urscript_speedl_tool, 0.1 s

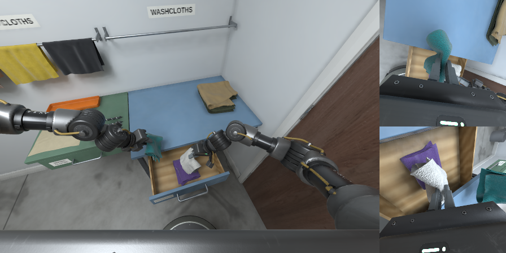R 12 662 342, -58 82 6, -80 -54 -26, 8. L -201 558 366, 32 82 47, 83 -48 27, 13. Base. Head 0 50. Camera 1503, 0 77 64, 100 0 0

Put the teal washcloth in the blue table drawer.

speedl(in_tool([0.000, -0.113, 0.002, 0.16, 0.02, -0.04]), a=5) # right
rq_move(244) # right
speedl(in_tool([0.000, 0.000, 0.000, 0.00, 0.00, 0.00]), a=5) # left
rq_move(240) # left
set_base([0.000, 0.000, 0.00])
set_head([0.00, 0.00])
